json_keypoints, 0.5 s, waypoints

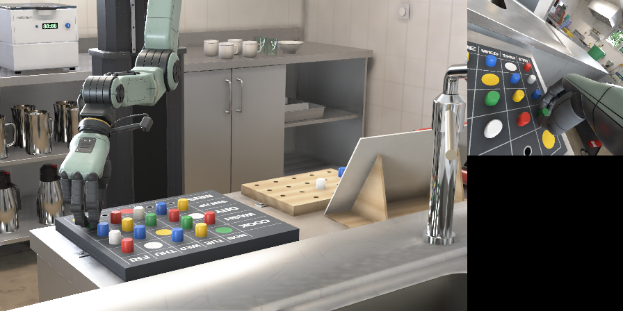R 500 -433 21, 1 -3 -100, 71 -71 3, 13, tips 19 40 148, 31 72 150, 8 73 149, -13 51 68. Camera 1855 -1032 511, -80 55 -24, 57 82 1
{"arm": {"points": [498.0, -429.6, 141.0, 488.1, -421.6, 20.5, 511.4, -444.9, 21.6], "thumb": [18.8, 40.4, 147.9], "index": [30.9, 72.2, 149.5], "middle": [8.2, 72.7, 148.8], "ring": [-13.4, 51.4, 67.6]}}

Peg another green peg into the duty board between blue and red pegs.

{"arm": {"points": [497.9, -429.7, 145.3, 486.4, -420.1, 24.8, 512.8, -446.4, 25.9], "thumb": [18.7, 37.8, 148.1], "index": [31.2, 74.5, 149.6], "middle": [8.2, 75.1, 149.0], "ring": [-13.4, 50.7, 67.6]}}
